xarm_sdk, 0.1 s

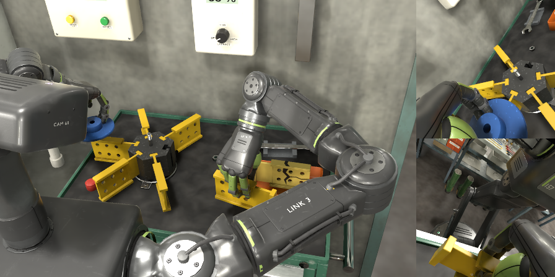R 356 -264 1080, 1 -1 -100, -93 37 -1, 0, tips 14 37 124, 23 51 126, 5 53 125, -10 42 56, -22 42 51. L 487 132 1137, 0 0 -100, -83 56 0, 39, tips 15 -20 124, 24 -74 125, 6 -74 125, -10 -43 56, -22 -42 51. Base. Camera -324 -349 1762, 77 18 -62, 18 -98 -6
right.set_servo_cartesian([356.2, -264.3, 1080.1, -179.3, -0.2, -111.9])
right.set_gripper_position(2)
right.move_thumb(14.2, 36.8, 124.0)
right.move_index(23.0, 51.3, 125.7)
right.move_middle(5.4, 52.9, 124.9)
right.move_ring(-9.8, 41.7, 55.9)
right.move_little(-22.0, 41.6, 50.8)
left.set_servo_cartesian([486.7, 131.7, 1137.4, -179.9, -0.1, -123.7])
left.set_gripper_position(342)
left.move_thumb(15.2, -20.0, 124.0)
left.move_index(23.8, -73.7, 125.1)
left.move_middle(6.3, -73.8, 124.9)
left.move_ring(-10.1, -42.8, 56.0)
left.move_little(-21.8, -41.6, 51.1)
base.move(0.0, 0.0, 0.0)

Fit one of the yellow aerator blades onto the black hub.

right.set_servo_cartesian([364.3, -256.5, 1086.3, -179.3, 0.0, -121.4])
right.set_gripper_position(0)
right.move_thumb(16.8, 52.9, 117.7)
right.move_index(20.8, 41.5, 121.7)
right.move_middle(5.3, 47.1, 121.0)
right.move_ring(-10.3, 42.7, 55.5)
right.move_little(-21.5, 41.3, 51.2)
left.set_servo_cartesian([486.8, 131.5, 1137.8, -179.9, 0.0, -123.7])
left.set_gripper_position(213)
left.move_thumb(16.5, -39.2, 119.9)
left.move_index(22.5, -63.6, 123.1)
left.move_middle(6.9, -63.9, 122.1)
left.move_ring(-10.2, -43.0, 55.9)
left.move_little(-21.3, -41.2, 51.4)
